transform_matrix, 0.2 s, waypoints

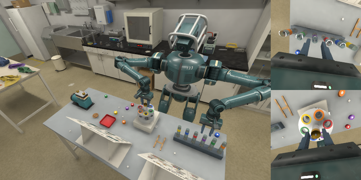R 386 -168 228, 1 -1 -100, -8 -100 0, 39. L 413 265 183, 17 0 -98, -1 -100 0, 36. Base. Camera 1017 163 943, -66 -42 -63, -49 87 -8
right matrix: 0.997 -0.081 0.007 0.386 -0.081 -0.997 -0.005 -0.168 0.007 0.005 -1.000 0.228; gripper: 0.039
left matrix: 0.985 -0.009 0.173 0.413 -0.010 -1.000 0.001 0.265 0.173 -0.002 -0.985 0.183; gripper: 0.036
base: 0.000 0.000 0.000

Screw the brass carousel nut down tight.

right matrix: 0.997 -0.080 0.007 0.386 -0.080 -0.997 -0.006 -0.168 0.008 0.005 -1.000 0.228; gripper: 0.002
left matrix: 0.985 -0.011 0.172 0.413 -0.011 -1.000 -0.001 0.265 0.172 -0.001 -0.985 0.183
